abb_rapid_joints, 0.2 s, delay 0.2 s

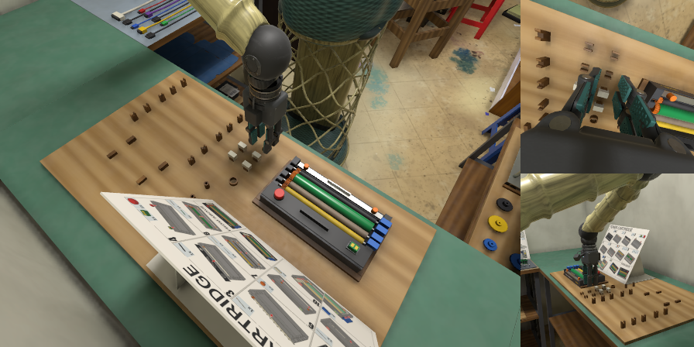R joints 111 15 59 110 -77 -60 -87, 620 90 70, -1 1 -100, 13 99 0, 32. Torso joints 619. Camera 986 290 585, -45 -26 -85, -51 86 1
MoveAbsJ [111.3,15.1,58.5,109.7,-76.6,-59.7,-87.1], vmax, fine, tool0;
g_MoveTo 31.9;
Set_torso [619.3];

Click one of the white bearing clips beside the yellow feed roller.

MoveAbsJ [110.6,14.7,57.7,108.5,-77.2,-58.9,-87.2], vmax, fine, tool0;
